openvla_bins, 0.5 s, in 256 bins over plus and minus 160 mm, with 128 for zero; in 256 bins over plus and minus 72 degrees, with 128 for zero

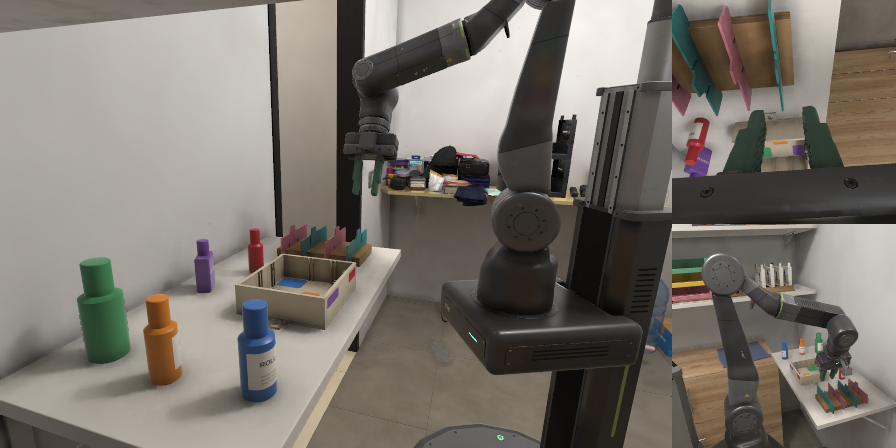R 63 -75 843, -15 98 -15, 94 9 -32, 30. Camera 284, 0 -97 -25

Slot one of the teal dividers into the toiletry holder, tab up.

128 141 132 128 128 128 69
